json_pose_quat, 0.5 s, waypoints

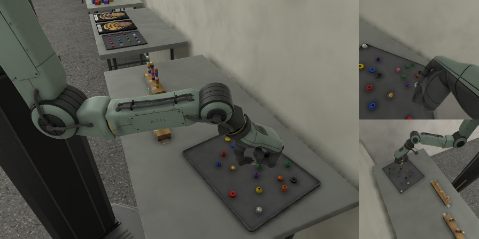R 437 389 84, 2 2 -100, 58 81 3, 3, tips 22 39 129, 24 68 131, 8 53 77, -13 50 70. Base. Camera 635 -65 594, -59 53 -61, 69 73 -3
{"arm": {"position": [0.437, 0.389, 0.084], "rotation": [0.008, 0.307, 0.952, 0.015], "gripper": 0.003, "thumb": [0.022, 0.039, 0.129], "index": [0.024, 0.068, 0.131], "middle": [0.008, 0.053, 0.077], "ring": [-0.013, 0.050, 0.070]}, "base": [0.000, 0.000, 0.000]}

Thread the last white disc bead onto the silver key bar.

{"arm": {"position": [0.316, 0.394, 0.116], "rotation": [0.002, 0.301, 0.953, 0.013], "gripper": 0.000, "thumb": [0.023, 0.046, 0.126], "index": [0.026, 0.063, 0.128], "middle": [0.008, 0.054, 0.076], "ring": [-0.013, 0.051, 0.068]}}
